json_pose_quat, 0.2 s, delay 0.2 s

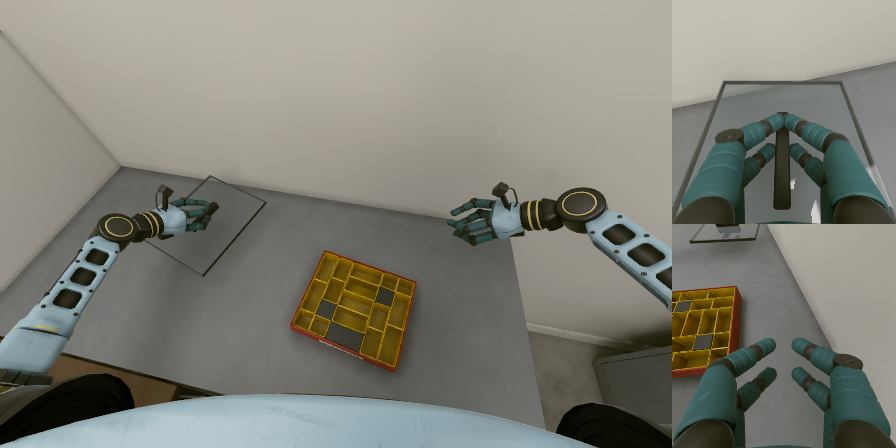R 501 -271 182, 31 68 -67, 91 -42 0, 15, tips 19 -16 131, 19 16 131, -19 16 131, -19 -16 131. L 551 394 120, 73 -36 -58, -44 -90 -1, 0, tips 19 6 131, 19 -7 131, -19 -16 131, -19 13 131. Base. Head 3 56. Camera 125 4 707, 56 3 -83, 5 -100 0
{"right": {"position": [0.501, -0.271, 0.182], "rotation": [0.220, -0.770, -0.491, -0.342], "gripper": 0.015, "thumb": [0.019, -0.016, 0.131], "index": [0.019, 0.016, 0.131], "middle": [-0.019, 0.016, 0.131], "ring": [-0.019, -0.016, 0.131]}, "left": {"position": [0.551, 0.394, 0.120], "rotation": [0.102, 0.865, -0.203, 0.448], "gripper": 0.000, "thumb": [0.019, 0.006, 0.131], "index": [0.019, -0.007, 0.131], "middle": [-0.019, -0.016, 0.131], "ring": [-0.019, 0.013, 0.131]}, "base": [0.000, 0.000, 0.000], "head": [0.052, 0.970]}

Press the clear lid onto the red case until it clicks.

{"left": {"position": [0.498, 0.286, 0.121], "rotation": [0.187, 0.813, -0.356, 0.422], "thumb": [0.019, 0.004, 0.130], "index": [0.019, -0.004, 0.129], "middle": [-0.019, -0.010, 0.129], "ring": [-0.019, 0.007, 0.129]}, "head": [0.051, 0.969]}
